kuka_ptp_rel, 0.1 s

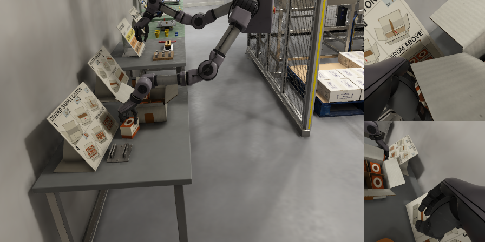R joints 63 -8 56 31 -91 -46, 708 -75 340, 4 11 -99, 48 87 12, 18, tips 15 30 124, 22 63 126, 5 63 125, -11 40 66, -27 38 59. L joints 25 27 61 26 -52 -3, 587 528 68, 0 0 -100, -98 -19 0, 32, tips 12 -13 124, 23 -78 125, 5 -44 68, -11 -40 60, -27 -38 54. Torso joints 518. Base. Camera -112 1864 814, 26 -85 -46, -96 -26 -7

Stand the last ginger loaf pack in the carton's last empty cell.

R: PTP_REL {A1 0.05, A2 -0.01, A3 -0.10, A4 0.00, A5 0.06, A6 -0.02}
R: GRIP(18.1)
L: PTP_REL {A1 0.53, A2 0.22, A3 -0.06, A4 0.14, A5 -0.49, A6 -0.13}
L: GRIP(17.2)
L: SET_middle({middle_x 0.0, middle_y 0.0, middle_z -1.4})
L: SET_little({little_x 0.0, little_y -0.6, little_z -1.0})
